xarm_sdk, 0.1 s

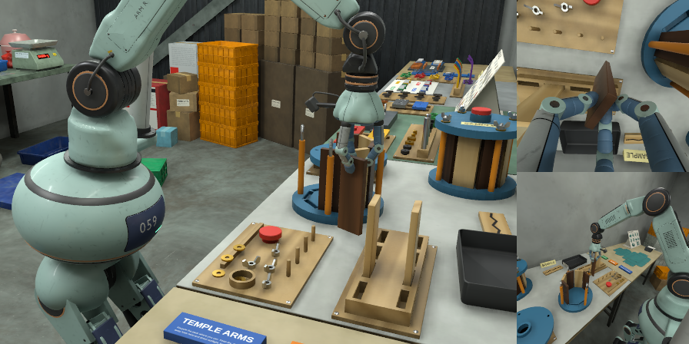R 500 73 184, -1 0 -100, 39 92 0, 5, tips 0 -14 145, 4 7 143, -5 7 144. Base. Camera 698 -905 516, -36 87 -33, 92 38 0
arm.set_servo_cartesian([499.9, 72.9, 184.5, -180.0, -0.3, 157.2])
arm.set_gripper_position(31)
arm.move_thumb(0.0, -14.1, 145.5)
arm.move_index(4.4, 7.4, 143.4)
arm.move_middle(-5.4, 7.3, 143.7)
base.move(0.0, 0.0, 0.0)

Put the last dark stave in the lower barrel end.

arm.set_servo_cartesian([499.5, 73.8, 232.2, -179.8, -0.5, 157.5])
arm.set_gripper_position(241)
arm.move_thumb(0.0, 20.5, 119.8)
arm.move_index(-27.8, -16.0, 106.0)
arm.move_middle(27.5, -16.0, 106.7)
